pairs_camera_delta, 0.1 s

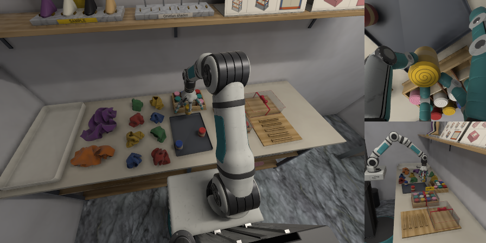R 44 -104 937, 0 60 80, -16 -79 59, 44, tips 0 -31 146, 94 -30 143, 17 24 146, -18 24 146, -90 -29 145. Base. Camera 853, 0 -59 -81

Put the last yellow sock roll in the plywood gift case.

position x=-5 y=-43 z=+31 rotation rx=+0.5 ry=+0.0 rz=+0.0 grip=-15 thumb thumb_x=+0 thumb_y=+9 thumb_z=-3 index index_x=-2 index_y=+1 index_z=+1 middle middle_x=-5 middle_y=-7 middle_z=-3 ring ring_x=+6 ring_y=-7 ring_z=-3 little little_x=+0 little_y=+0 little_z=+0 | base forward=+0 left=+0 turn_left=+0.0
